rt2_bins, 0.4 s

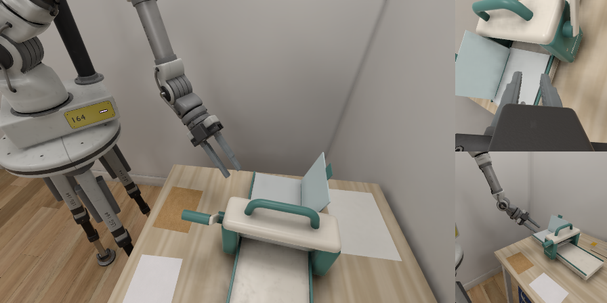R 472 324 158, 75 14 -65, -42 -66 -62, 26. Camera 782 88 550, -61 45 -65, 60 80 -1

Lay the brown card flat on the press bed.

0 107 100 110 156 128 79 173
